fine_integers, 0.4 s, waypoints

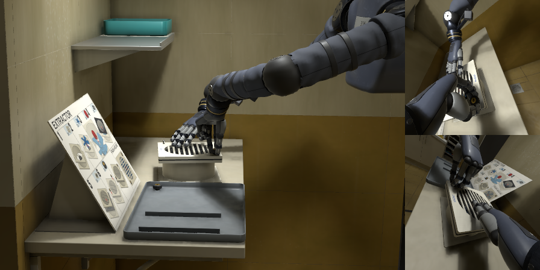R 521 -298 52, 5 20 -98, 61 77 19, 29, tips 56 104 74, 27 143 97, 4 153 102, -18 145 97, -40 123 85. L 489 -134 100, 0 1 -100, -18 98 1, 17, tips 17 -29 124, 24 -60 125, 6 -62 126, -10 -41 57, -22 -42 51. Camera 710 1783 563, -9 -97 -21, -100 9 1
52123,-29816,5182,-10099,-29343,-3226,2928,5583,10390,7437,2663,14323,9704,434,15313,10193,-1757,14502,9742,-3990,12252,8480,48948,-13395,10017,2831,-31274,-127,1662,1690,-2936,12413,2398,-6020,12508,606,-6177,12570,-1021,-4140,5666,-2170,-4205,5122

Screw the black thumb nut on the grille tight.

51813,-30041,4232,-10072,-29100,-2540,1475,5582,10402,7433,2665,14293,9704,326,13806,11600,-1772,14211,10110,-3981,12294,8551,49137,-13444,9901,-6788,-30624,-89,166,1533,-4532,11916,2251,-5237,12233,580,-5284,12235,-1031,-4251,5619,-2095,-4146,5128
